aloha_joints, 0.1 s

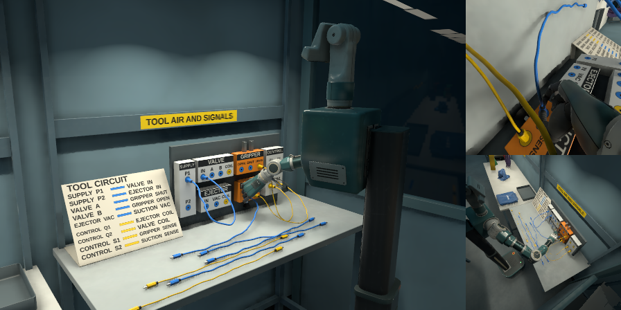R joints 35 60 -53 80 72 -29 -87, 620 -383 88, 65 -41 -64, 24 91 -34, 2, tips 17 34 106, 21 58 109, 7 45 62, -10 43 56, -22 42 50. Torso joints 852. Base. Camera -340 1050 661, 58 -79 -21, -81 -59 1
[0.619, 1.051, -0.929, 1.400, 1.259, -0.510, -1.515, 0.02, 0.017, 0.034, 0.106, 0.021, 0.058, 0.109, 0.007, 0.045, 0.062, -0.010, 0.043, 0.056, -0.022, 0.042, 0.050, 0.852, 0.000, 0.000, 0.000]

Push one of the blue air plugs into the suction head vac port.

[0.619, 1.053, -0.929, 1.401, 1.261, -0.513, -1.514, 0.04, 0.018, 0.033, 0.106, 0.019, 0.060, 0.109, 0.007, 0.045, 0.063, -0.010, 0.043, 0.056, -0.022, 0.042, 0.050, 0.852, 0.000, 0.000, 0.000]
